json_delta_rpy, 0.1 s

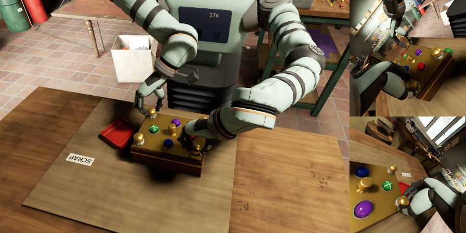R 505 -76 115, 0 0 -100, 58 -82 0, 21, tips 13 22 104, 20 56 105, 5 55 105. L 607 74 114, 0 -1 -100, 17 99 0, 21, tips 12 -23 104, 20 -57 105, 5 -56 105. Base. Camera 947 119 558, -68 -20 -70, -26 97 -2

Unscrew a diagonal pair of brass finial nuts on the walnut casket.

{"right": {"position": {"x": 0.1, "y": 0.1, "z": -0.3}, "rotation": {"roll": 0.0, "pitch": -0.1, "yaw": 0.4}, "grip": 0.24}, "left": {"position": {"x": -0.2, "y": -0.4, "z": -0.2}, "rotation": {"roll": 0.2, "pitch": 0.1, "yaw": 0.4}, "grip": 0.22, "thumb": {"thumb_x": 0.5, "thumb_y": -2.2, "thumb_z": -0.9}, "middle": {"middle_x": 0.0, "middle_y": 0.9, "middle_z": -0.3}}}
